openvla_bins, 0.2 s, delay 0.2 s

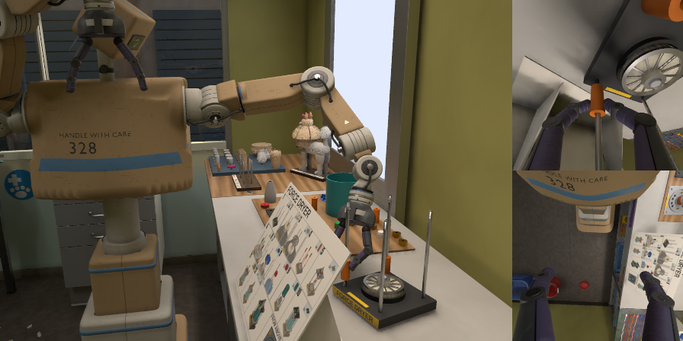R -313 -180 915, 2 97 25, 99 -6 16, 126, tips 0 -74 146, 0 74 147. L 217 224 1047, -25 96 -15, 82 13 -56, 14, tips 0 15 145, 0 -15 146. Base. Camera 576, -2 -97 -26

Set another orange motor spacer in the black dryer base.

128 128 128 128 128 128 255 128 128 128 128 128 128 128 131 129 128 128 128 0 128 128 128 128 128 128 128 128 128
